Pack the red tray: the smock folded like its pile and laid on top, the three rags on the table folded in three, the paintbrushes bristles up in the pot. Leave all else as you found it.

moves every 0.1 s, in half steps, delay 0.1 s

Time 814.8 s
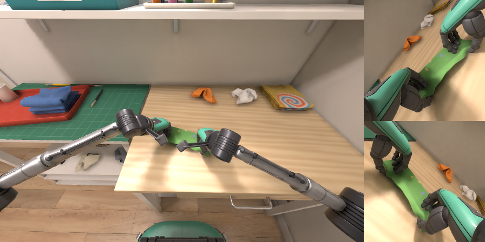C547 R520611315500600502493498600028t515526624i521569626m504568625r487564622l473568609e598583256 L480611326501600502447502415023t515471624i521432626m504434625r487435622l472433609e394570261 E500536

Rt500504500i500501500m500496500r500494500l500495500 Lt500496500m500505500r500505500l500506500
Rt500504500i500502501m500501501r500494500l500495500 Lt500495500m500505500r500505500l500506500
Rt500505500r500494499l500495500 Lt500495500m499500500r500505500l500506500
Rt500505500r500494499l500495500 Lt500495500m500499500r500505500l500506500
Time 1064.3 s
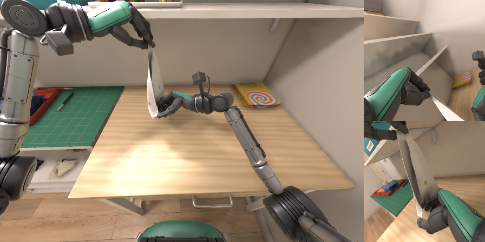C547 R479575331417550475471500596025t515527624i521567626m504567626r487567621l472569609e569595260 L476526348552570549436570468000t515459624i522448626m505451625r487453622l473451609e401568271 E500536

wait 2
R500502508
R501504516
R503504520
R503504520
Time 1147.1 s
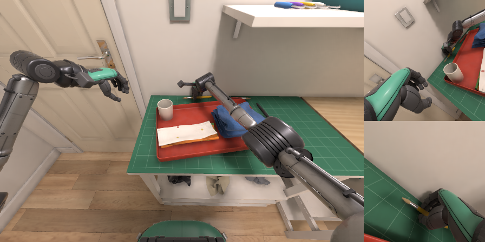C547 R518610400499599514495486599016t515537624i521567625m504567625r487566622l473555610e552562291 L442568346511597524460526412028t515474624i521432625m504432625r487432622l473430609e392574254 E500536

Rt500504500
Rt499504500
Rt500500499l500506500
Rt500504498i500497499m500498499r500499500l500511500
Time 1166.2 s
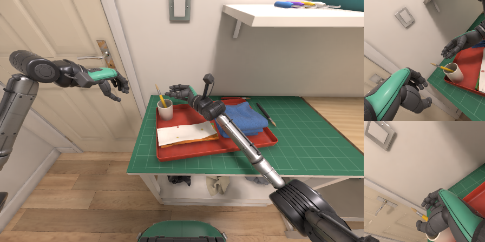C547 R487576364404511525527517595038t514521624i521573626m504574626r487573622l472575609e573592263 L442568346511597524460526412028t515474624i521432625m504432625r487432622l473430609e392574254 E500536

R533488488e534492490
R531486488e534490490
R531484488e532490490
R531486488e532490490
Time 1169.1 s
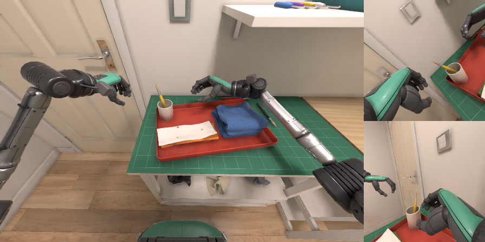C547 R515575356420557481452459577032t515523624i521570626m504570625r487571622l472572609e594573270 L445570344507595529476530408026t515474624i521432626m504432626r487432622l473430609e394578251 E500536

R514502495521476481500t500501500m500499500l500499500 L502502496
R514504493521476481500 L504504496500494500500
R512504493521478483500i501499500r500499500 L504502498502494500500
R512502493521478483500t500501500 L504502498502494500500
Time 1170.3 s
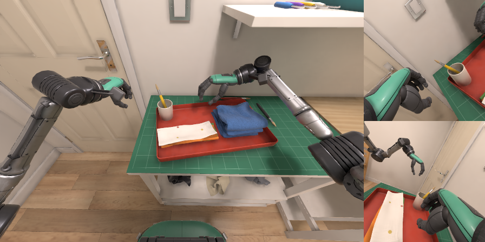C547 R525579353459590486409461516028t515525624i521567626m504568625r487568621l472571609e590561281 L447572343503594533489533406026t515474624i521433626m504433626r487433622l473430609e396581250 E500536

R514504491519478481500r500499500 L504500498502494498500
R512504491521476481500t500501500 L502502498502494500500
R512504491519478483500 L502502496502496500500
R508502496513486489500
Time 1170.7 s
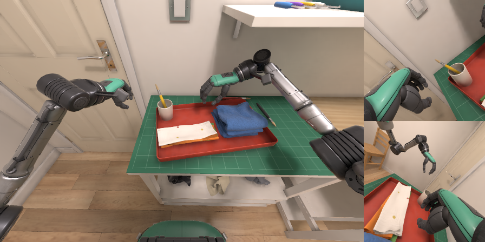C547 R528580351470595493405470497026t515526624i521567626m504567625r487567621l472570609e590559282 L447573342502594534493534406026t515474624i521433626m504433626r487433622l473430609e397582250 E500536

hold
hold
hold
hold
hold
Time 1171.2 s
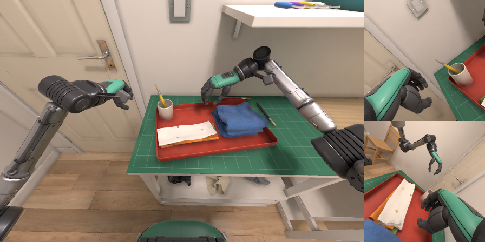C547 R530581351474597497404474489026t515526624i521567626m504567625r487567621l472570609e590559282 L447573342502594534494534406026t515474624i521433626m504433626r487433622l473430609e397582249 E500536

L500500500
L500502500
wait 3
B500498500
B501490499
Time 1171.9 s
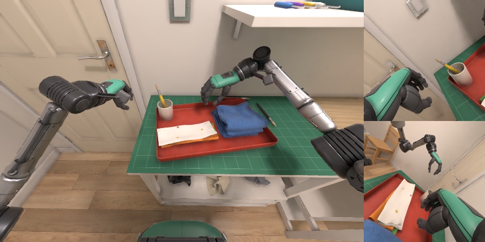C547 R530581351474597497404474489026t515526624i521567626m504567625r487567621l472570609e591559282 L447573342502594534494534406026t515474624i521433626m504433626r487433622l473430609e397582249 E500536

B503479497
B504468496
B505458494
B506449493
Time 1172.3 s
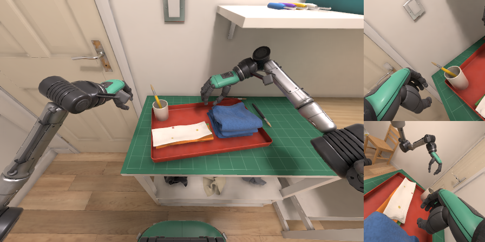C547 R530581351475597497404475489026t515526624i521567626m504567625r487567621l472570609e591559283 L448574342503594534494534406026t515474624i521433626m504433626r487433622l473430609e398582249 E500536

B507442493
L504498500 B507437493
B507433492
B507432491
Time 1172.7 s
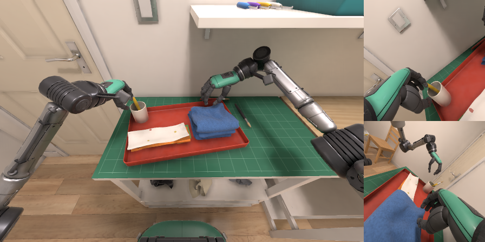C547 R530581351475597497404474489026t515526624i521567626m504567625r487567621l472570609e595559282 L448573342502594534494534406026t515474624i521433626m504433626r487433622l473430609e401582250 E500536

B508432491
B508435491
B507439492
B506445493
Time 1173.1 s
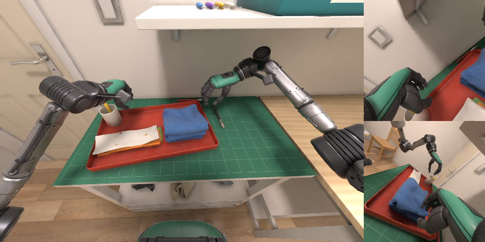C547 R530581351474597497404474489026t515526624i521567626m504567625r487567621l472570609e590559282 L447573342502594534493534406026t515474624i521433626m504433626r487433622l473430609e396582249 E500536

B505452494
B504461495
B503471496
B503482497
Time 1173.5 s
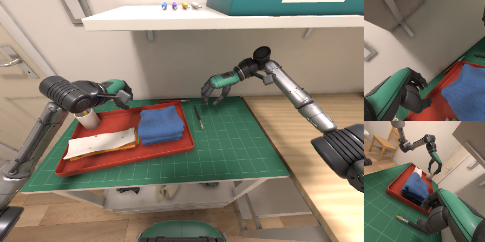C547 R529581351474597497404474489026t515526624i521567626m504567625r487567621l472570609e590559282 L447573342502594534493534406026t515474624i521433626m504433626r487433622l473430609e396582249 E500536

hold
hold
R494498498
hold
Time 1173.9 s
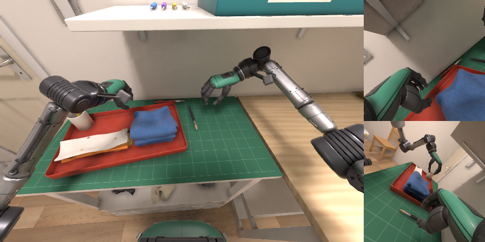C547 R530581351474597497404474489026t515526624i521567626m504567625r487567621l472570609e590559282 L447573342502594534493534406026t515474624i521433626m504433626r487433622l473430609e396582249 E500536

hold
hold
hold
hold
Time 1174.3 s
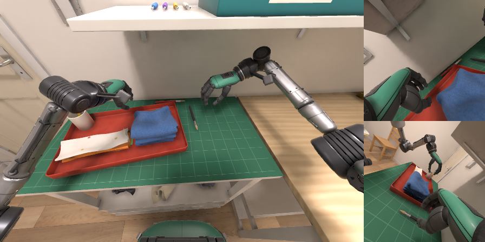C547 R530581351474597497404474489026t515526624i521567626m504567625r487567621l472570609e590559282 L447573342502594534493534406026t515474624i521433626m504433626r487433622l473430609e397582249 E500536

L515504517498498500500t500499500l500501500
L534510534496496500500
L542514542496496500500
L542514542496496500500
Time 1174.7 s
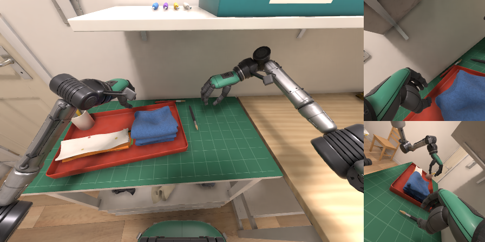C547 R530581351474597498404474489026t515526624i521567626m504567625r487567621l472570609e591559282 L451575346502594533495533406026t515473624i521433626m504433626r487433622l473431609e400583254 E500536

L540512540496496500500
L540510538496496500500
L540512540
L540512540498498500500i500501499m500501499
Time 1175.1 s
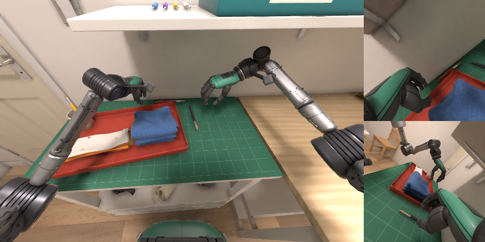C547 R530581351474597497404474489026t515526624i521567626m504567625r487567621l472570609e591559282 L458578355501596529498529404025t515473624i521433626m504433626r487433622l473431609e409583263 E500536

L540512540496496500500
L540512540496496500500i500501500
L540514540496496500500
L538514540496496500500
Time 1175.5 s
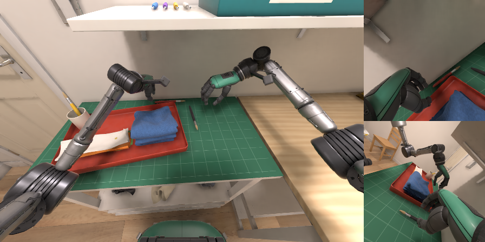C547 R530581351474597497404474489026t515526624i521567626m504567625r487567621l472570609e590559282 L467581365500597526500526403024t515473624i521434625m504434625r487433622l473431609e420581273 E500536

L536514540496496500500
L536518540496496498500
L536520542494496498500
L534522542492496500500
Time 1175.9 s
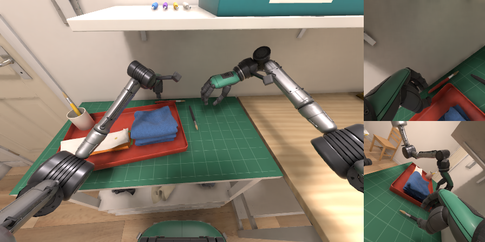C547 R530581351474597497404474489026t515526624i521567626m504567625r487567621l472570609e590559282 L474584373500597523503523403024t515473624i521434626m504434625r487433622l473431609e427579277 E500536

L532524542492496500500e534466530
L530526543492496500500e528460531
L528524541492496498500e533462528
L528526539490498499500
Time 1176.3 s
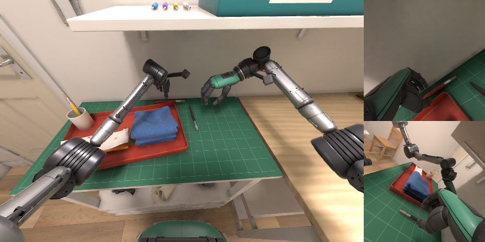C547 R530581351474597497404474489026t515526624i521567626m504567625r487567621l472570609e590559282 L480590382499599516506516402024t515473624i521434626m504434625r487433622l473431609e435572284 E500536

L524532535490498501500
L518538531492498500500
L511546525492498498500
L507546520492500498500
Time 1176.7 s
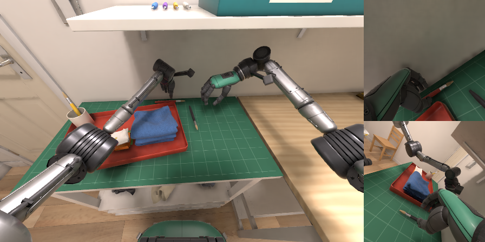C547 R530581351474597497404474489026t515526624i521567626m504567625r487567621l472570609e590559282 L485598391499600508508508401024t515473624i521434626m504434625r487433622l473431609e446564289 E500536

L503530510
hold
hold
Lm500499501
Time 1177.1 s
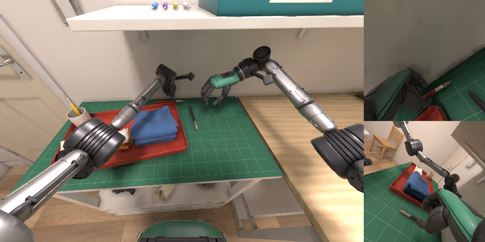C547 R530581351474597497404474489026t515526624i521567626m504567625r487567621l472570609e590559282 L486603392500600505508505400024t515473624i521434626m504434625r487433622l473431609e448563290 E500536

Lm500500501r500501500l500501500
L498506502498500500500t500497499i500503499m500501500
L496510504496500500500t501492499i500505499m500502499r500502500l500502500
L496510504496502500500t501490498i500506499m500502499
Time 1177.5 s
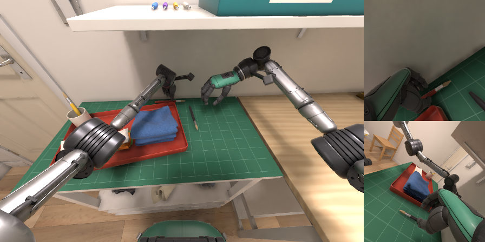C547 R530581351474597497404474489026t515526624i521567626m504567625r487567621l472570609e590559282 L485604393500600504508504400021t515471624i521436625m504435625r487434622l473432609e449563290 E500536

L496512506496502500500t501492498m500501499
L498514506496502500500t499505501i500497501m500498501
L498514504m500496502
L498516504t499507502m500493502
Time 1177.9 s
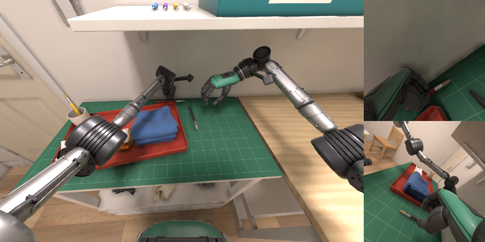C547 R530581351474597498404474489026t515526624i521567626m504567625r487567621l472570609e590559283 L485606394500600503506503400013t516466623i521438625m504440624r487435622l473433609e450561291 E500536

L498518504
L498516504m500493501
L498518504m500492502
L498522504m500491502
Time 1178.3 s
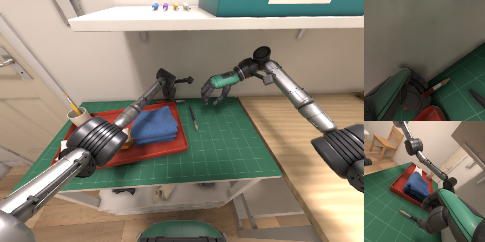C547 R530580351474597498404474489026t515526624i521567626m504567625r487567621l472570609e590559283 L485608394500600504506504400017t515469624i521436626m504439625r487435622l473433609e451562291 E500536

L498524504t500503501m499491502
Lm499490501
Lt501506501m499489501
L496514502t501507501
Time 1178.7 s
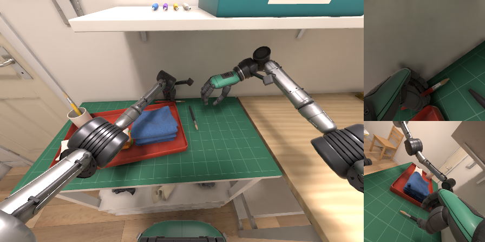C547 R530580351474597498404474489026t515526624i521567626m504567625r487567621l472570609e590559283 L485610394500600504506504400015t514467624i521436626m504439625r487435622l473433609e451562291 E500536

Lm500487502
Lt501509501m500487502
Lt502510502m500486502
L496510502t501511502
L498506502t501511502m500486502
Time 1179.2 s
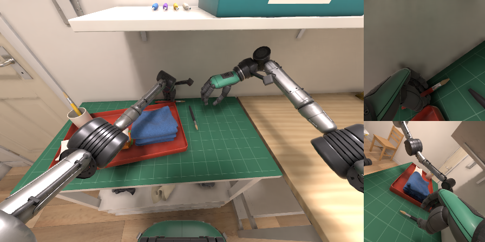C547 R530580351474597498404474489026t515526624i521567626m504567625r487567621l472570609e590559283 L485610394500600504507504400016t515468624i521436626m504438625r487435622l473433609e451562291 E500536

L498504504
Lt501510501m500486502
Lm500487501
Lt499505500m500487501
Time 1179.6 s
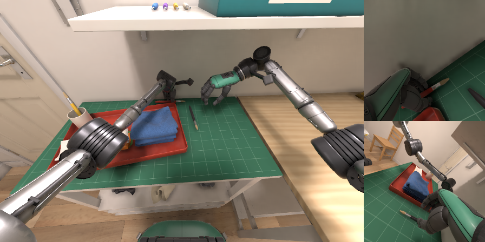C547 R530580351474597498404474489026t515526624i521567626m504567625r487567621l472570609e590559283 L485610393500600503507503400025t517475625i521436626m504435626r487435622l473433609e451563291 E500536

hold
Lt498496500i500503500m500496501r500503500l500502500
Lt499492499i500505500m500503500r500505500l500504500
Lt499491499i500506500m500505500r500505500l500504500
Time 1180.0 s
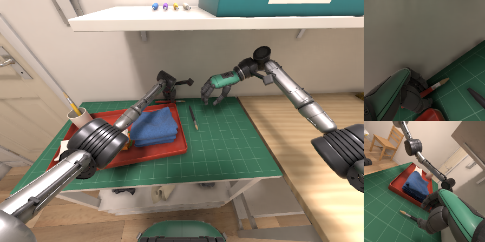C547 R530580351474597498404474489026t515526624i521567626m504567625r487567621l472570609e590559283 L485610393500600504507504400024t515475625i521437626m504435626r487436622l472434609e451563290 E500536

Lt500492499i500506500m500505500r500505500l500504500
Li500506500m500505500r500505500l500504500
Lt500501500m499500500r500505500l500504500
Lt500496499i500503499m500500499r500505500l500507500
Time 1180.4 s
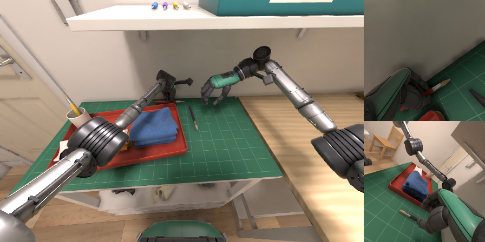C547 R530581351474597497404474489026t515526624i521567626m504567625r487567621l472570609e590559282 L485610393500600502506502400011t515469625i521443626m504442626r487443622l472440609e451561290 E500536

L500500498t501491497i500503498m500501499
Lr501501500
Lt500491498i500505498m500502500r501502499l500502500
hold
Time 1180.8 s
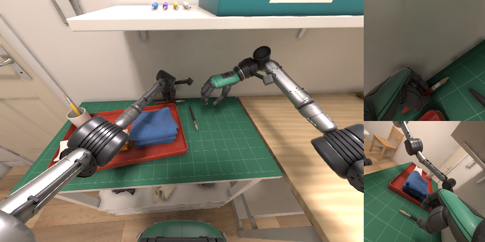C547 R530581351474597497404474489026t515526624i521567626m504567625r487567621l472570609e590559282 L485610393500600502506502400010t516467624i521442626m504442625r487445622l472446609e451561290 E500536

Lr500502499
Lr500501500
hold
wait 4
L502492498e490496503
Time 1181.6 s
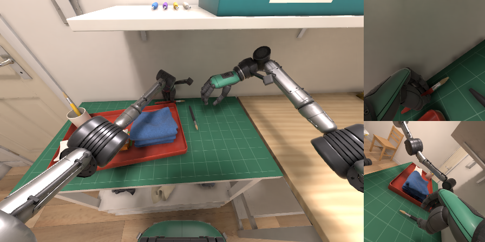C547 R530581351474597497404474489026t515526624i521567626m504567625r487567621l472570609e590559282 L485610393500600502506502400010t516467624i521443626m504443625r487445622l472446609e451561290 E500536

L502482496e486498503
L500474496e488500501
L498474494e492500500
L500474496
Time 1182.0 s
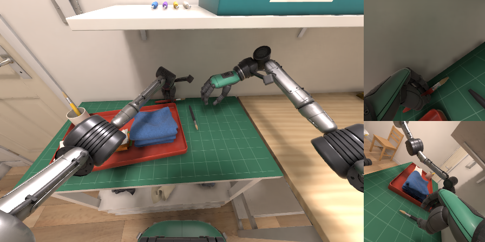C547 R530581351474597497404474489026t515526624i521567626m504567625r487567621l472570609e591559282 L485606393500600502506502400010t516467624i521443626m504442625r487445622l472446609e449561291 E500536

L500476496
L500476496
L500476496
L500474496
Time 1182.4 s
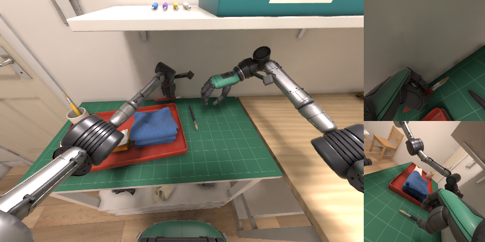C547 R530581351474597497404474489026t515526624i521567626m504567625r487567621l472570609e590559282 L485601392500600502506502400010t516467624i521443626m504442625r487445622l472446609e448561291 E500536

L500474496
L500474494502500500500
L500476492504500500500
L499478490506500500500
